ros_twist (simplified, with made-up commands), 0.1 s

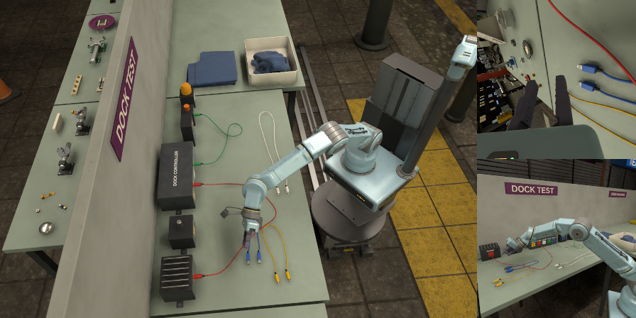R 813 72 104, 64 45 -63, -29 -62 -73, 27. Base. Camera 1162 559 1297, -37 -52 -77, -78 62 -5

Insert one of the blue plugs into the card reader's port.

twist: {linear: {x: -0.055, y: -0.022, z: -0.020}, angular: {x: -0.70, y: -0.16, z: 0.79}}
gripper: {position: 0.027}
cmd_vel: {linear: {x: 0.000, y: 0.000}, angular: {z: 0.00}}
